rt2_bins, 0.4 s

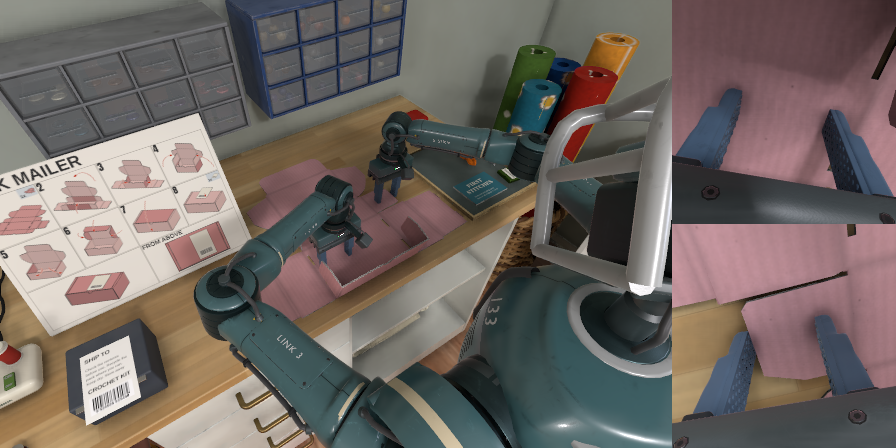R 594 -168 19, 0 8 -100, 0 100 8, 45. L 493 60 15, 3 0 -100, 0 100 0, 60. Base. Camera 29 325 706, 59 -34 -73, -53 -84 -4

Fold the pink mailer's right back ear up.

0 128 144 160 128 128 128 153 128 128 128 128 128 128 114 128 128 128
